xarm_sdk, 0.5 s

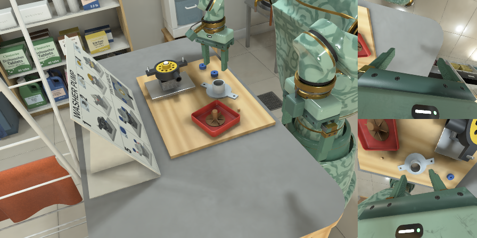R 415 -56 122, 0 0 -100, 52 -86 0, 58. L 392 365 169, 0 0 -100, 0 100 0, 110. Base. Camera 736 750 658, -16 -74 -66, -94 31 -11
right.set_servo_cartesian([414.8, -56.5, 121.6, 179.9, 0.3, 31.2])
right.set_gripper_position(447)
left.set_servo_cartesian([392.1, 365.0, 168.6, -180.0, -0.1, -180.0])
left.set_gripper_position(850)
base.move(0.0, 0.0, 0.0)

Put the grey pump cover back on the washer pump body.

right.set_servo_cartesian([407.0, -51.2, 71.8, 179.8, 0.3, 31.1])
left.set_servo_cartesian([392.1, 364.9, 168.6, -180.0, 0.0, -179.9])
base.move(0.0, 0.1, 0.0)
